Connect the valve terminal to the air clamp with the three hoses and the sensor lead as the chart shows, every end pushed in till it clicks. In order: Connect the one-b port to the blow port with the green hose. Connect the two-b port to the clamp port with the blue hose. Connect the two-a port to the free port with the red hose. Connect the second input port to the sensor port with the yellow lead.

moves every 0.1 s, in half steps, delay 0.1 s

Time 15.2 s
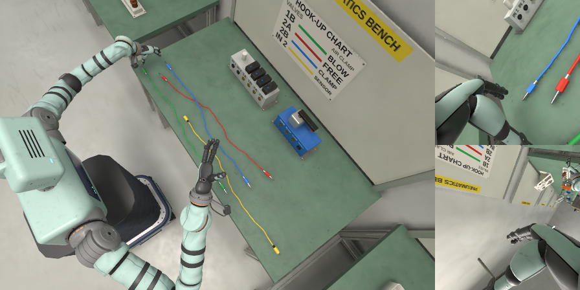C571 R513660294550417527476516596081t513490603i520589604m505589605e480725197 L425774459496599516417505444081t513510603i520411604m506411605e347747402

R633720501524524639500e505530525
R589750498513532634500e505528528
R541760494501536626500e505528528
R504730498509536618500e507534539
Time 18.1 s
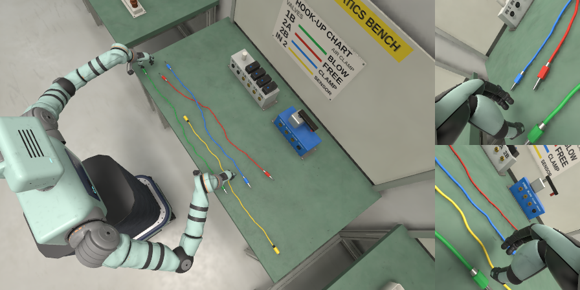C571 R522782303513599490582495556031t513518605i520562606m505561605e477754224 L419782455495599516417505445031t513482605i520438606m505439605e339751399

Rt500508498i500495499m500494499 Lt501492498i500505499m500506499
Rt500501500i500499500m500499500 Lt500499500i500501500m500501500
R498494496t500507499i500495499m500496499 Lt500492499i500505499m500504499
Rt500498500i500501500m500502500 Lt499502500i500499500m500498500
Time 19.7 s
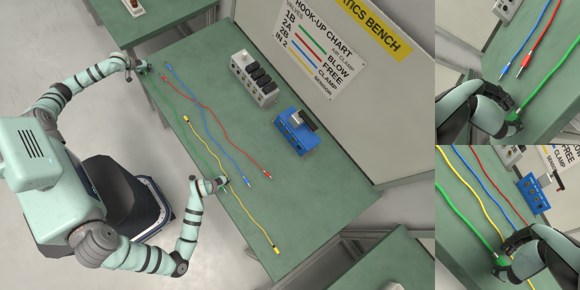C571 R517792300514599489582495556026t513520604i520559605m505559605e473758219 L414792452495599516418505444026t513480604i520441605m505441605e334755394

R499504497500502500500 L499504497
hold
R501504498500500500500t500499501
Lt500501501
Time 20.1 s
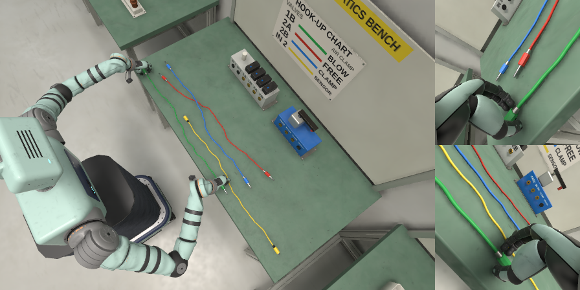C571 R517793300513599489583495556025t513521604i520559605m505559605e472759220 L414793451495599516418505444025t512479604i520441605m505441605e335755394

hold
R501504498
R501502498t500498501 L500502500t501501501
R501500498 L500500500t501502501
L500498500
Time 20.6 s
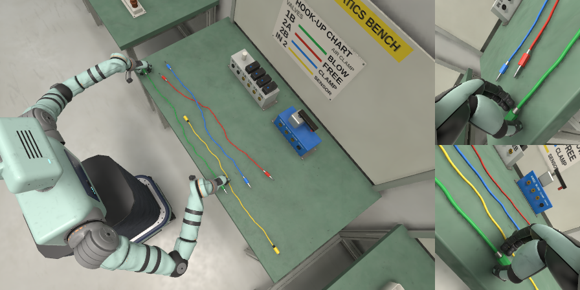C571 R517793300513599489583495556026t513521604i520559605m505559605e473759220 L414793452495599516418505444026t512479604i520441605m505441605e335755394

R501498498
L498498499
Rt500506500i500496500m500496500 Lt500494500i500504500m500504500
hold
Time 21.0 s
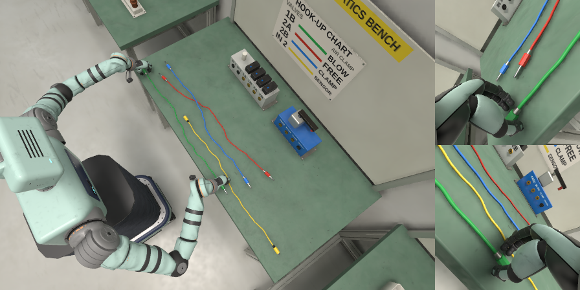C571 R517793300513599489583495556027t513520605i520559605m505559605e473758220 L415793452495599516418505444027t513480605i520441605m505441605e335755394

Rt500507499i500496500m500496500 Lt500493499i500504500m500504500
Rt500507499i500496500m500495500 Lt500493499i500504500m500505500
Rt500507499i500496500 Lt500493499i500504500
Rt500505500i500496500m500495500 Lt500495500i500504500m500505500
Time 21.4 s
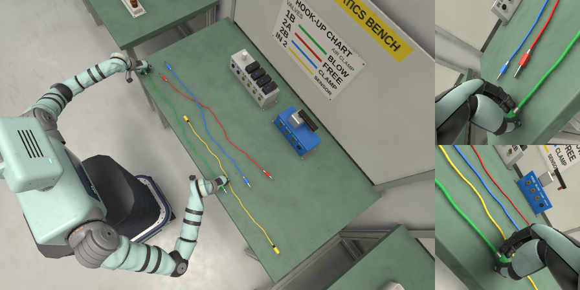C571 R517793300513599489583495556015t512526605i520554605m505554605e473758220 L414793452495599516418505444015t512474605i520446605m505446605e335755394

Rt500499500i500495500m500499500 Lt501500500i500505500m500502500
Rt501503499i500499499m500499499 Li500505500m500499500
Rt501511496i499496498m500495497 Lt501495499i500501500m500502499
Rt502518493i499494497m499492496 Lt501487496i499503498m500506497
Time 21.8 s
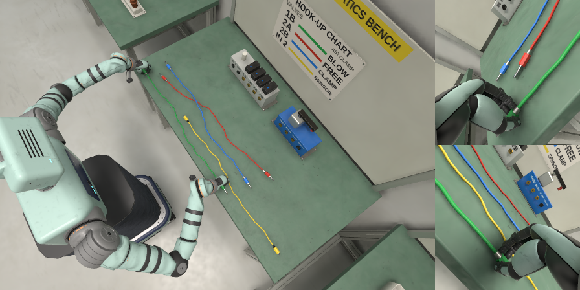C571 R517793300513599489583495556012t512527605i520551605m505552605e473758220 L415793452495599516418505444012t512474605i520450606m505448605e334755394

Rt502519493i499492498 Lt502481493i499506497m499509496
Rm499492497 Lt502485495m499507498
Rt501511496i499494498m500495498 Lt501487496i499506498
Rm500494498 Lt501488496
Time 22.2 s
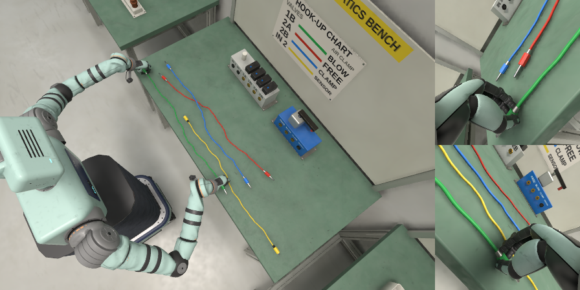C571 R517793300513599489583495556009t513530604i520551605m505552605e472758220 L415793452495599516418505444009t513471604i520450605m505448605e334755394

Lm500507497
hold
hold
R498490499 L499490497
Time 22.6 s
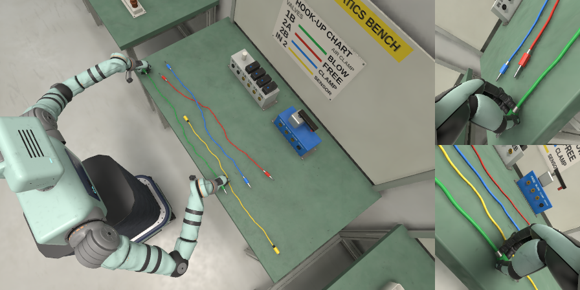C571 R517793300513599489583495556010t513529604i520551605m505551605e472758220 L415793452495599516418505444009t513471604i520450605m505449605e334755394

R498482499 L499482497
R497474501500494500500 L504472491500506500500
R494466505500486500500 L512464482500514500500
R492460512502476501500 L521460469500524500500
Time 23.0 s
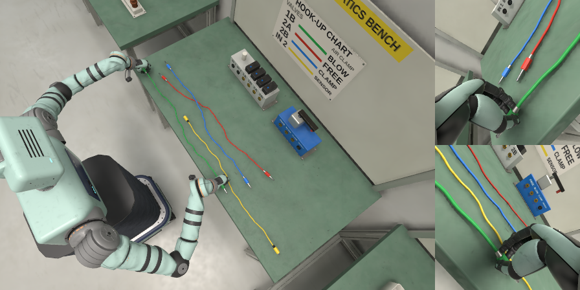C571 R517789300514598490581495559010t513529604i520551605m505551605e473757219 L415789451496599516416505447009t513471604i520450605m505449605e334754395

R490458518501468503500 L532458454498532499500
R486460524499460502500 L539458442498540499500t500487495
R484464528502452501500 L547462435497548501500t500485495i499507498m500508497
R484464528502448501500t501513496 L549464432497552501500t501483493i498508497m500508496
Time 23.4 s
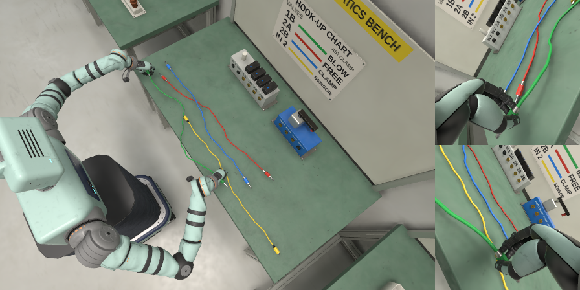C571 R515780305515599493562496578010t513529604i520551605m505551605e477752219 L423781440500599516405505471009t513471604i520450605m505449605e334751398

R485464529501450503500t501515495i498493498m500493497 L548462433498550499500t501482493m499509496e535492512
R488468525501456503500t501517494i498492498m500492497 L544466438498546499500m499509496
R488472521502462501500 L538472448498538499500i499508497
R490478515502472501500i499491497 L526478462497528501500
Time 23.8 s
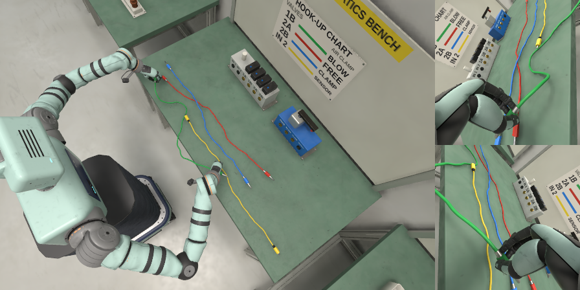C571 R512774312516599499531496595009t513530604i520551605m505551605e482746219 L434774426505599514400504506009t512470604i519450605m505449605e341748401

R494484508502482501500t500511497i499494498m500494498 L514484476498518499500
L506492487500508500500
R497496501 L502496494500502500500
Rt501512496
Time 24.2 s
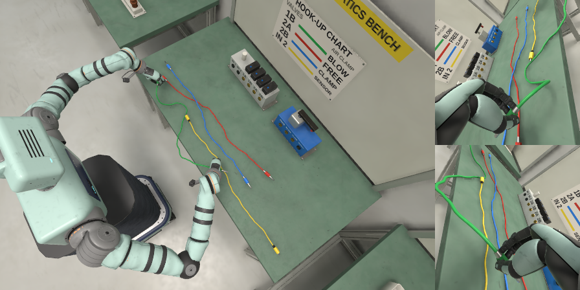C571 R511771314515599502519495598010t512529604i520551605m506551605e483743220 L437772422506599513402504518009t512471604i520450605m505449605e344747402

L498496499498500499500
hold
hold
B501500500
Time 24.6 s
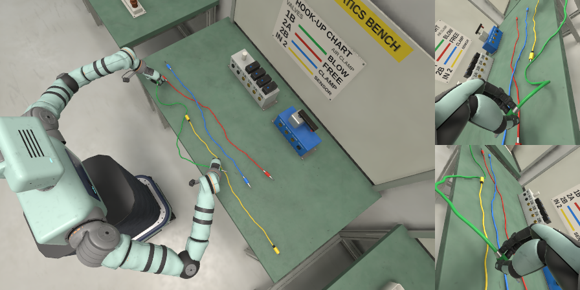C571 R511771314515599502520495598010t512529604i520551605m506552605e483744221 L437772422507599513402505518009t512471604i520450605m505449605e344747402

B506498500
B515495500
B525492500
B535490500
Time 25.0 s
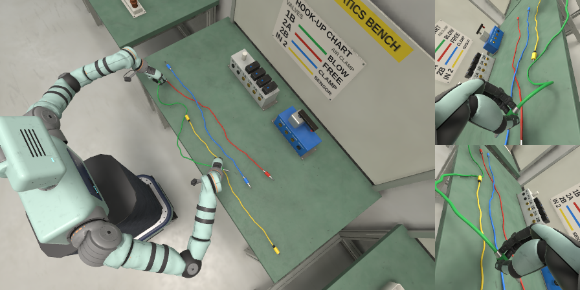C571 R514771315516599502520495598010t512529604i520551605m506552605e487744222 L441771423507599513402505518009t512471604i520450605m505449605e348747403

B544487500
B551485500
B556483500
B559482499
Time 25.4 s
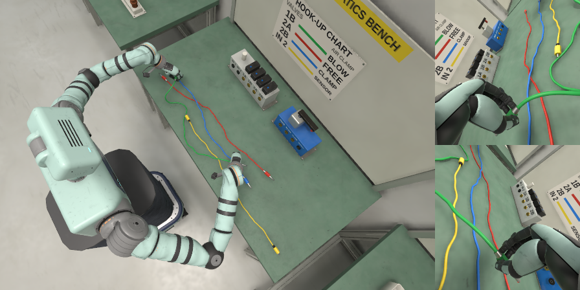C571 R536772322515599501520496598010t512529604i520551605m506552605e505744228 L462772430507599512402505518009t511470604i520450605m505448605e366747409

B560482499
B560482500
B557482500
B552484500
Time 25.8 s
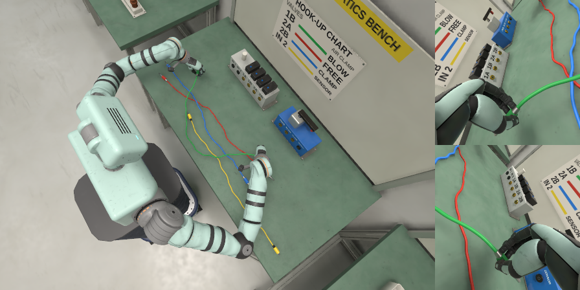C571 R562772330515599502520495598010t512529604i520551605m506552605e531744236 L489772438507599512402505518009t511470604i520450605m505448605e393747417

Lt504483494m499511495 B546486500
B539489500
B529492500
B518494500
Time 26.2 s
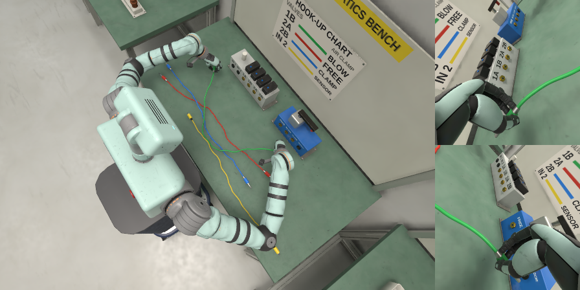C571 R582772336515599502520495598010t512529604i520551605m506552605e552744242 L508772444507599513402504518009t512471604i520450605m505449605e413747424

B508497500
hold
hold
hold
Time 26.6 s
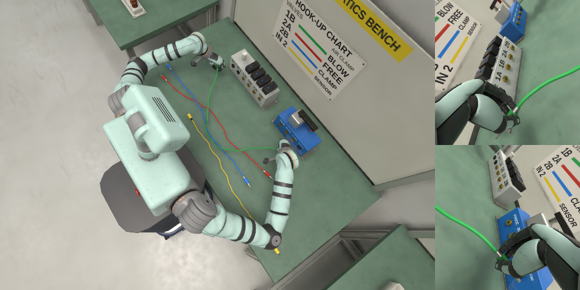C571 R584771337515599502520495598010t512529604i520551605m506552605e557743244 L511771445507599513402505518009t513471604i520450605m504449605e418747425

hold
R503500499
hold
Lt501482493m500509495
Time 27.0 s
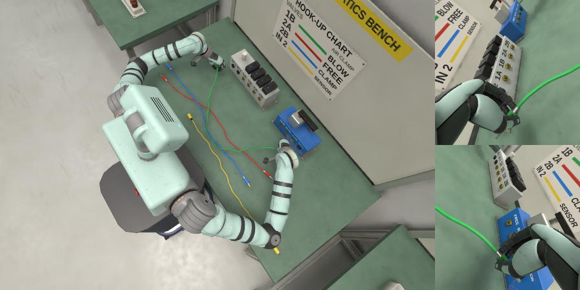C571 R585772337515599501520496598010t512529604i520551605m506552605e557744244 L511772446507599512402504518009t513471604i520450605m504449605e418747425

hold
hold
hold
R498498503500494500500 L504498491500506500500
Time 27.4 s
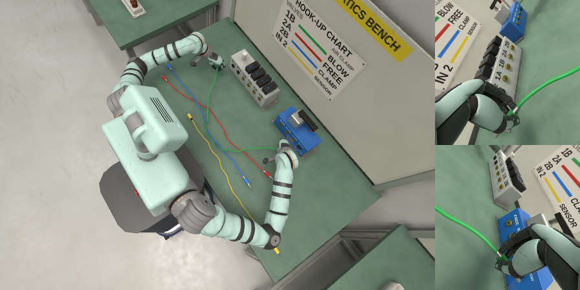C571 R584771337515599502520495598010t512529604i520551605m506552605e557744244 L511772445507599513402505518009t512471604i520450605m505449604e418747425

R494498505500488500500 L511498481500512500500
R490498510500478500500 L519498469500520500500
R487498515502470501500 L526500458500530500500
R484500520502462501500 L533500448500538500500
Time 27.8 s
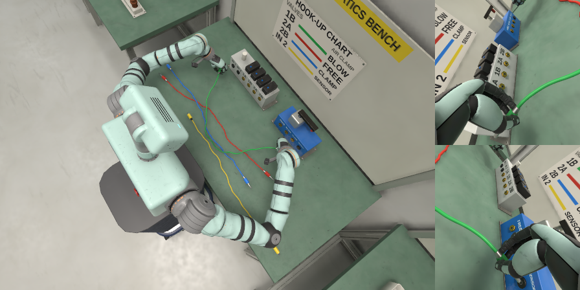C571 R583772339515599503507496600010t512529604i520551605m506552605e557743245 L514772440508599512405504530009t512471604i520450605m505449604e421747425

R481502524499456502500t502513495i499493498m499493497 L538500441497544501500
R480502525499454502500t502515494i499493497m499492496 L540500438497546501500
R482500526502456501500t502517493i499492497m499491496 L540500438498546499500
R484502523502458501500 L538502441500544500500
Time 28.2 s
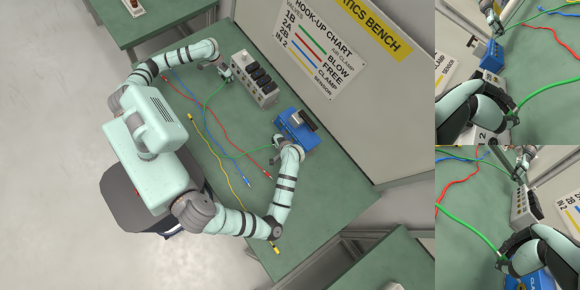C571 R579773345512599508474496596009t512529604i520551605m505551605e559743251 L523773427511599507420505560009t512471604i520450605m505449604e431747425

R487504523501458503500 L536504447500540500500
R494508523501464503500 L534508460498534499500
R501512520500472500500 L531512475498528499500
R508516517500482500500 L526514491500520500500
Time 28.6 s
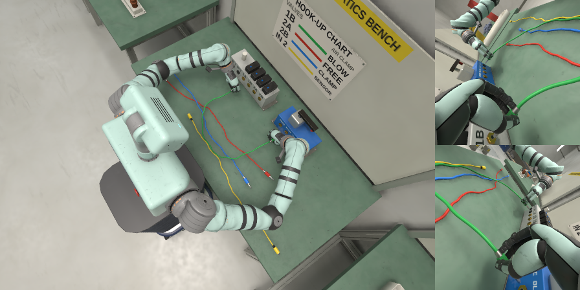C571 R577775351507599511447494585009t513530604i520551605m505551605e560743260 L532775417513599503441505580009t512471604i520450605m505449604e444747423

R511516512500490500500 L518516502500512500500
R509512508501494498500 L511512505500506500500
R505506503501496498500 L505506503
R503500499t501511497i499494498m500494498
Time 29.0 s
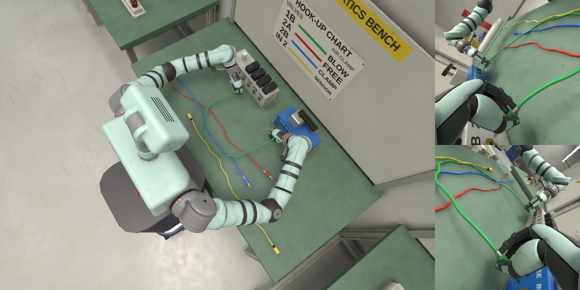C571 R580779354506599512440494580009t513530604i520551605m505551605e560743267 L536779418513599502448505585009t512471604i520450605m505449604e451747420

R501498498 L498498499
hold
R498498499498500499500t501512496i499495498
hold
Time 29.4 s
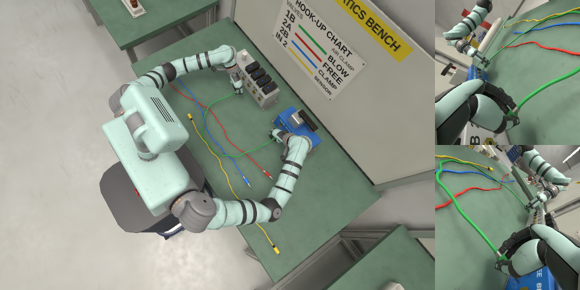C571 R580779354506599512440494580009t513529604i520551605m505551605e559743268 L536779418513599502448505585009t512471604i520450605m505449604e451747420

L500496500
R504498498500498500500 L503498499
R508500498 L506500502
R513500502500498500500 L509502504
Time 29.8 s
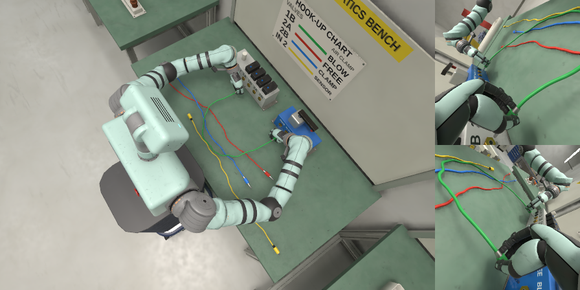C571 R581780354507599511439495579009t513529604i520551605m505551605e560743268 L537779418513599502448505585009t512471604i520450605m505449604e452747420

R515500503500496500500 L514500505
R514498505 L513498506
R512496508 L510498507
R508496506 L508496506
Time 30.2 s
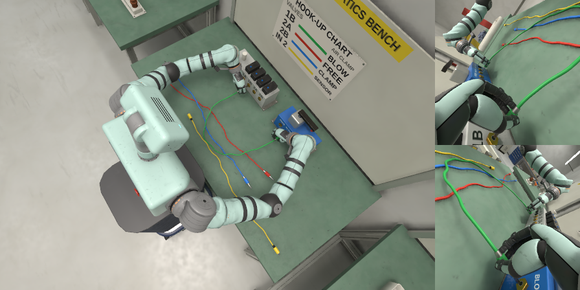C571 R584780355506599511438495578009t513529604i520551605m505551605e560742271 L540780420513599502448505585009t512471604i520450605m505449604e455746419

R505496503 L505494503
L502496501
hold
hold
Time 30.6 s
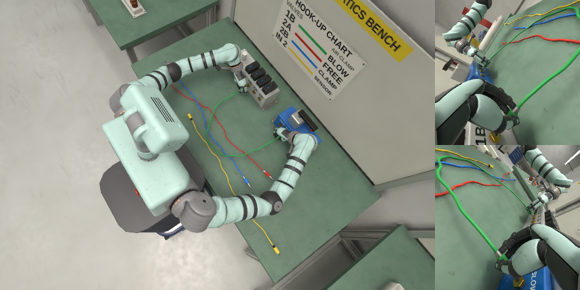C571 R586780356506599511438495578009t513529604i520551605m505551605e560741274 L541780421513599502448505585009t512471604i520450605m505449604e457745419

R501496498t500514495i498493498m500493497 L500494500t502479491i498510496m500510495
R504496501t501519492i498490497m500490496 L502494501t503472486i498513494m500514493
R507494504t502520491m500490495 L505494503t504471486i498514494
R510494507t502521491i498489496m499489495 L510494507m499515493
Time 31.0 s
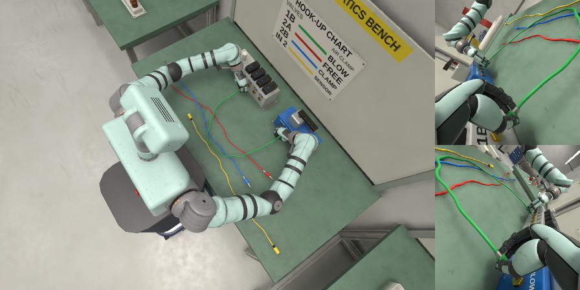C571 R587780356506599511438495578009t512530604i520551605m506551605e560741274 L542780421513599502448505585008t512470604i520451604m506449604e458744418

R513496509 L513494506t504471485m498514493
R518498510t501523490i498487495m499487494 L513496506
R519498511t502526488i498485494m499486493 L515498510
R521496512t502529486i497484493m499485492 L517498511
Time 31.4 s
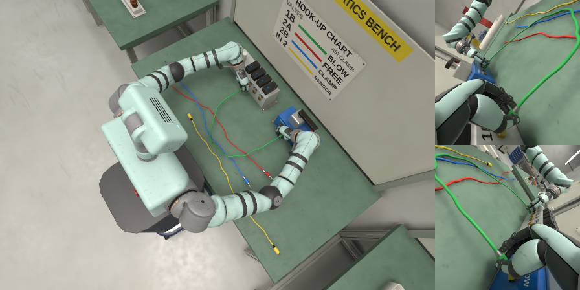C571 R589780358506599511437495578008t514530604i521551605m506551605e560739279 L544779423513599502448505585008t513470604i521451605m505449605e461742418

R523498513t501528486 L518498512
R523500513 L520498516
R523498513 L522498517
R521498512t503529485i497484494 L520498513
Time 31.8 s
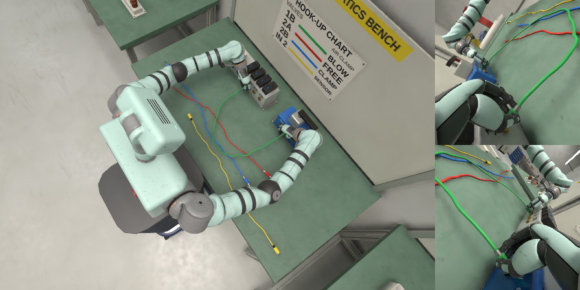C571 R592780360506599511437495578009t515531604i520552605m506551605e559736284 L546779424513599501448505585008t515469604i522450605m505448605e466740416

R518500510501502498500
R513500506
R506498502 L507498504
R500498500 L500498500
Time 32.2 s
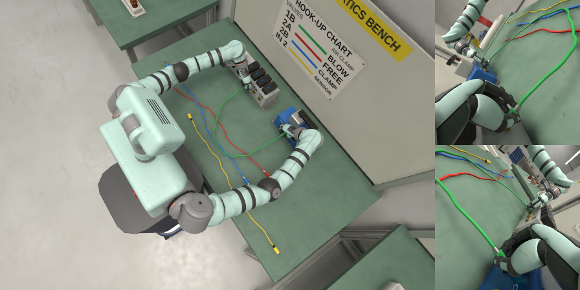C571 R592779360506599511437495578008t519531604i519553606m507552605e559735286 L547780425513599502448505585008t515469604i522450605m505449605e468738415

R497498498 L497498498
R493498496 L495496497t502471485i496514494
hold
L497496498
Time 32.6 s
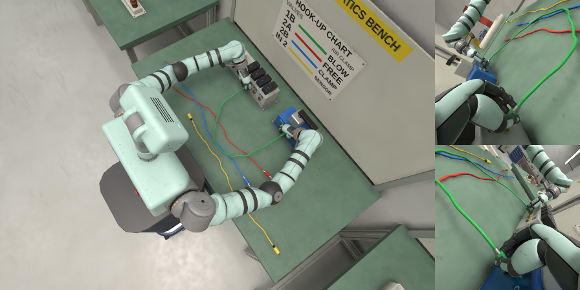C571 R592780360506599511438495578008t517531604i519552606m506551605e560737283 L547780425513599502448505585008t514469604i521450605m505449605e465740417

hold
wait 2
Rt501529485m498485493
L495496497
hold
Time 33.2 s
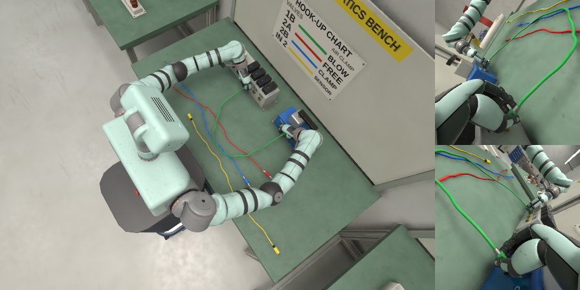C571 R592780360506599512438495578008t517531604i519552606m505551605e560737282 L547780424513599502448505585008t513469604i521450605m505449605e464741417

hold
Rt501522489i499487495m501488494 Lt504477490i497510496m500512495
Rt500508498i500495499m501496499 Lt501492498i499503499m500504499
Rt500499500i500501500m500501500 Lt500501500i500499500m500499500
Rt500499500 Lt500501500i501499500m500499500
Rt500499500i500502500m499502500 Lt500501500i501498500m500498500
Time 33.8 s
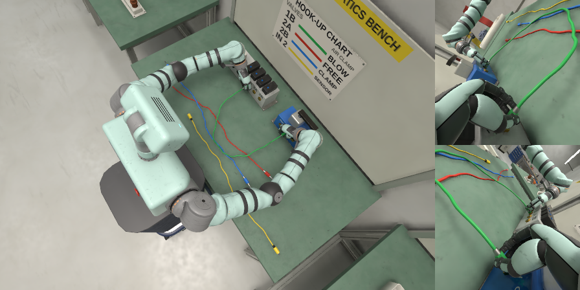C571 R592780360506599512438495578011t516529605i519553606m504552606e560737282 L546780424513599502448505585010t513471604i521449605m504448605e464741417

Rt500499500i500502500m499502500 Lt500501500i500498500m500498500
Rt499493500i500506500m500506500 Lt500507499i500494500m500494499
Rt498490500m501507500 Lt500509499i499494500m500494499
Rt497492500i501503500m502504500 Lt500507500m501496500
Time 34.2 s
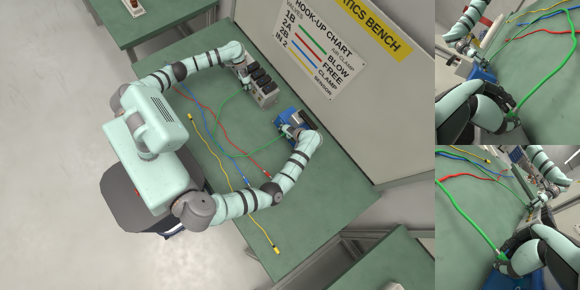C571 R592780360506599511438495578019t516526605i519557606m503556605e560737282 L546780424513599502448505585018t513475604i521445605m504444605e464741417

Rt497496500 Lm501499501
hold
hold
hold
Re508480498
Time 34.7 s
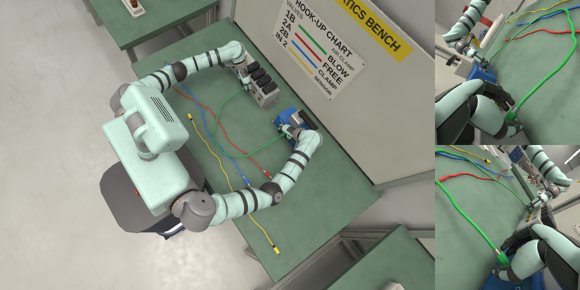C571 R592780360506599512438495578027t513520605i520559606m505559606e560737282 L546780424513599502448505585027t512480604i521442605m505441606e464741417

Re516466494
Re514464497
Re512466501
Re511468502
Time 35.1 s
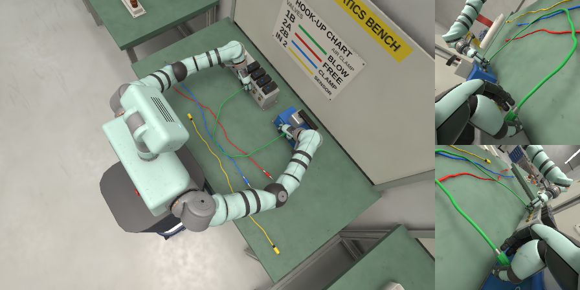C571 R592780360506599511438495578027t513520605i520559606m505559605e563732280 L546780424513599502448505585027t512480604i521442605m505441606e464741417

hold
hold
R495488497 L497488498
R492480494 L492480497
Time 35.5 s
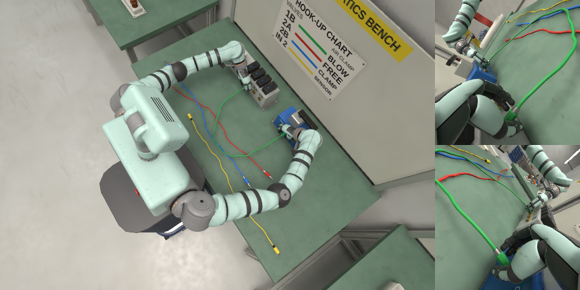C571 R592779360506599511438495578027t513520605i520559606m505559605e564728279 L546779424513599502448505585027t512480604i521442605m505441606e464741417

R488472489503504499500 L481472499501494498500
R484468482504512498500 L469468503502488494500
R473470472508520496500 L451468512501480488500
R467472463514528493500e505488407 L432472522500472486500e407534519
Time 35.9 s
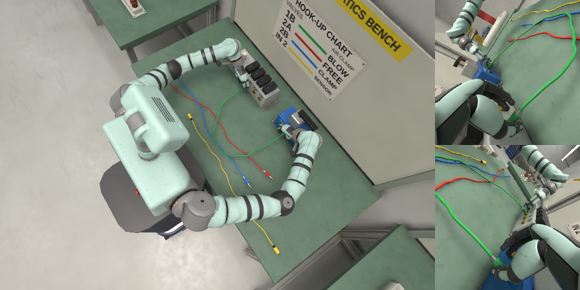C571 R589774357509599513443494582027t513520605i520559606m505559605e566726272 L542774425516599504442506581027t512480604i521442605m505441606e457742420

R462480457517536492500 L418480529500464483500e388540511
R458488452518542491500 L409488535500460478500e375540502
R459492450520544492500 L405492537500458478500e374538489
R456492451520542492500 L406492538500456478500
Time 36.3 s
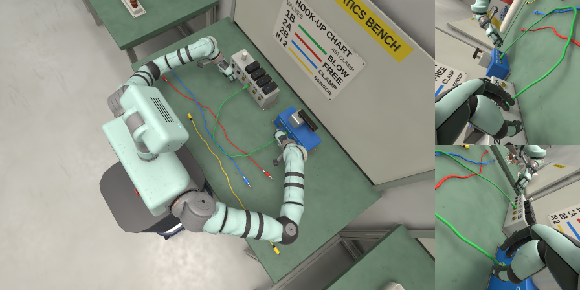C571 R582770347521595521469486594027t513520605i520559606m505559605e566722249 L524770432528595511423516562027t512480604i521442605m505441606e432750423

R455494452520542492500 L409494538502456479500
R455494455519542494500 L409494538501456481500
R460496456515544496500 L410498536500456486500e409526453
R464500456509544497500 L412504537498456492500e424522451
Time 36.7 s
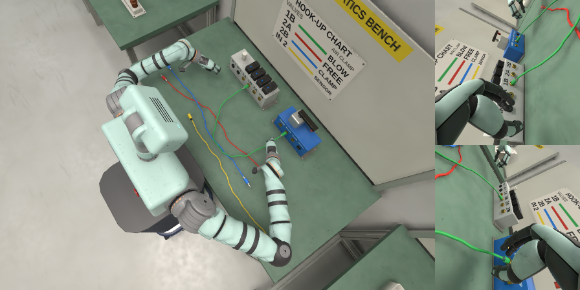C571 R572769337534591526499473596027t513520605i520559606m505559605e560725232 L504768440537590523410528534027t512480604i521442605m505441606e406756416

R468508459502544504500 L416510538494458498500e436512459
R469514460499546509500 L419516537489458505500e448504467
R471518461497544512500 L422520537489456509500e456498472
R471520461494544515500 L422520537488456514500e462496477
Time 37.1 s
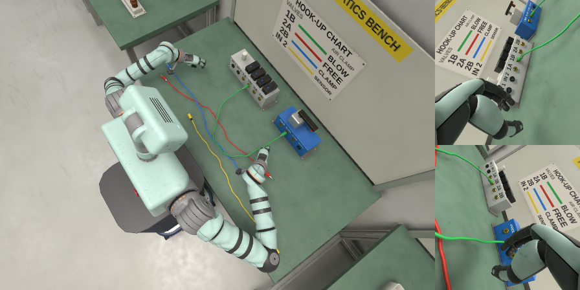C571 R565771328537592516532471590027t513520605i520559606m505559605e553737226 L485771449528592528404529502027t512480604i521442605m505441606e391759407

R469520460492544516500 L420520535485456514500
R469520460490544518500 L420522535487456513500
R469522460490544518500 L421522538488456514500
R469522460492542516500 L422520537487458513500
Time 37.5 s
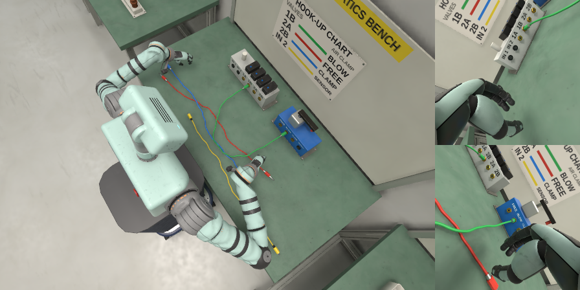C571 R557776319527596502562481576027t513520605i520559606m505559605e548747228 L468776456511596525407519469027t512480604i521442605m505441606e383758402

R474520463492538516500 L430518532487462513500
R478516468491532513500 L440516527489468512500e492498494
R484512477493524510500 L456510518494476508500e496502495
R490508486496516507500 L473506511497484505500
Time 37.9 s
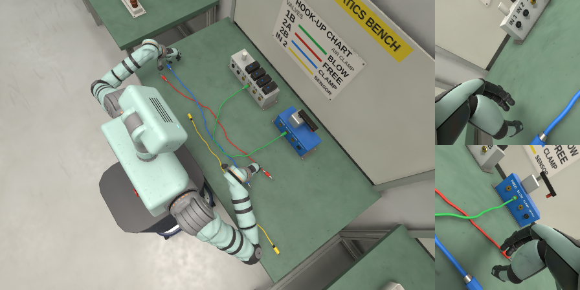C571 R551780311515599492582492557027t513520605i520559606m505559605e542756230 L453780463497598517417508444027t512480604i521442605m505441606e379756400

R496504492 L487500505498492503500
hold
hold
hold
hold
